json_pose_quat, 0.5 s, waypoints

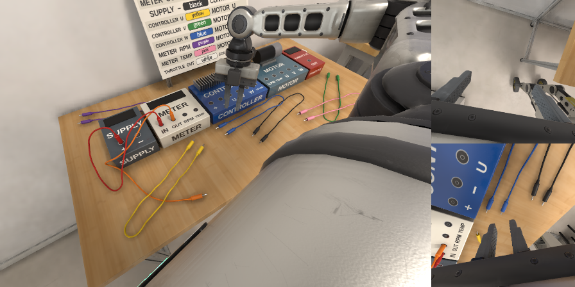R 360 -365 110, -13 20 -97, -86 -50 1, 24. L 294 429 216, 20 -3 -98, -15 -99 0, 110. Base. Head -43 54. Camera 94 -49 479, 43 -39 -81, -68 -74 0
{"right": {"position": [0.360, -0.365, 0.110], "rotation": [0.055, -0.860, 0.495, 0.108], "gripper": 0.024}, "left": {"position": [0.294, 0.429, 0.216], "rotation": [0.009, 0.992, -0.073, 0.099], "gripper": 0.110}, "base": [0.000, 0.000, 0.000], "head": [-0.745, 0.949]}

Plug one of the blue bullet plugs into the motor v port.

{"right": {"position": [0.345, -0.391, 0.062], "rotation": [0.205, -0.692, 0.654, 0.226]}}
